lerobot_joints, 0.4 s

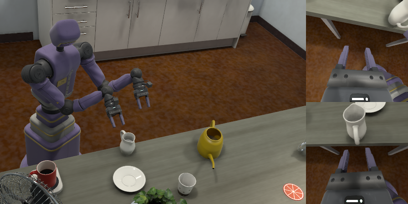R joints 40 -18 -43 89 136 95 54, 464 22 87, 78 -33 -53, -39 -92 0, 41. L joints 40 8 19 106 31 -100 148, 479 216 101, 67 -33 -67, -44 -90 0, 41. Torso joints 237. Camera 1252 -1083 1334, -38 68 -62, 80 58 15
{"right_j1.pos": 40.3, "right_j2.pos": -17.9, "right_j3.pos": -42.6, "right_j4.pos": 88.9, "right_j5.pos": 135.8, "right_j6.pos": 94.9, "right_j7.pos": 54.3, "right_grip.pos": 60, "left_j1.pos": 40.0, "left_j2.pos": 8.4, "left_j3.pos": 19.4, "left_j4.pos": 106.3, "left_j5.pos": 31.1, "left_j6.pos": -99.9, "left_j7.pos": 148.3, "left_grip.pos": 60, "t1.pos": 236.8}

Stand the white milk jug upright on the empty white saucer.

{"right_j1.pos": 40.5, "right_j2.pos": -17.7, "right_j3.pos": -42.1, "right_j4.pos": 87.8, "right_j5.pos": 136.1, "right_j6.pos": 93.8, "right_j7.pos": 54.7, "right_grip.pos": 60, "left_j1.pos": 40.0, "left_j2.pos": 8.3, "left_j3.pos": 19.4, "left_j4.pos": 106.3, "left_j5.pos": 31.1, "left_j6.pos": -100.0, "left_j7.pos": 148.3, "left_grip.pos": 60, "t1.pos": 236.8}
